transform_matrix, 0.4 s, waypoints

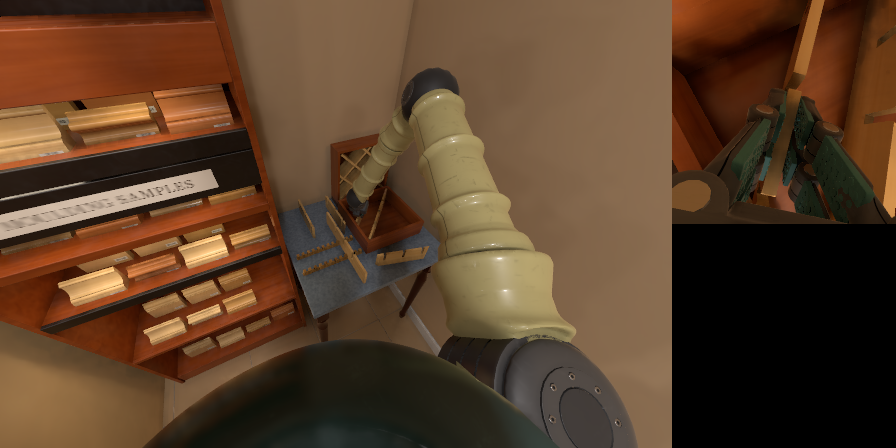R 830 -498 898, 39 -37 -84, -70 -71 -1, 10. Base. Head -25 46. Camera 123 -34 1689, 63 -29 -72, -42 -91 0
matrix: 0.598 -0.699 0.391 0.830 -0.593 -0.715 -0.371 -0.498 0.539 -0.011 -0.842 0.898; gripper: 0.010
base: 0.000 0.000 0.000
head: -0.431 0.810

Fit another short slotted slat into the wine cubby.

matrix: 0.592 -0.705 0.390 0.830 -0.597 -0.709 -0.375 -0.498 0.541 -0.011 -0.841 0.898; gripper: 0.022
head: -0.424 0.807
